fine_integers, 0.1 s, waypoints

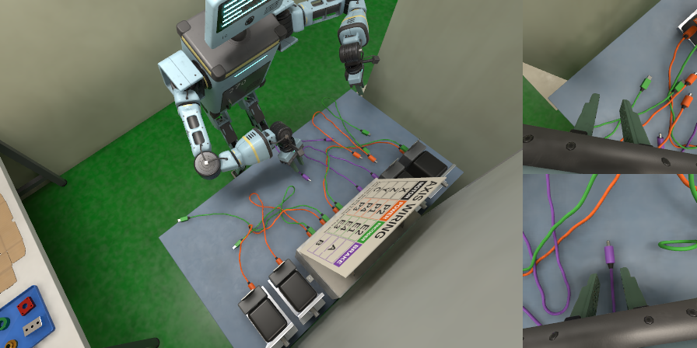R 509 -55 69, 44 10 -89, 23 -97 0, 31. L 448 378 172, 34 24 -91, 58 -82 0, 31. Base. Camera 894 -494 1198, -37 23 -90, 64 76 -7
50892,-5477,6945,-29847,-3457,-7093,3141,44813,37822,17220,-28064,-8908,-6204,3114,0,0,0

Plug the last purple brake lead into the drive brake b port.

52584,-5026,6425,-29872,-2528,-7741,3141,44832,37857,17174,-28066,-8910,-6200,3114,39,-50,-1
